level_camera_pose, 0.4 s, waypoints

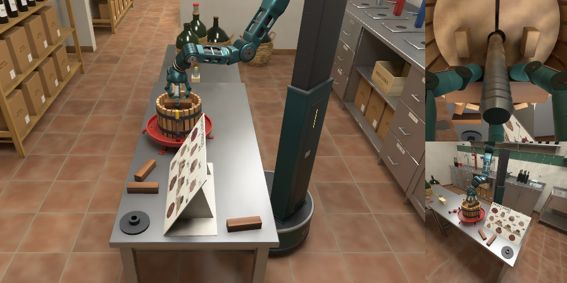R -143 753 1429, 0 100 -5, 87 -3 -49, 42, tips 0 -27 151, 23 13 151, -29 17 153. Base. Camera 982, 1 57 82, 100 -2 0
R464688607500600495587497451042t500500500i500500500m500500500 B500500500

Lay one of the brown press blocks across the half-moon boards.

R464696607500600494587497451027t500505499i494497498m513492495 B500500499
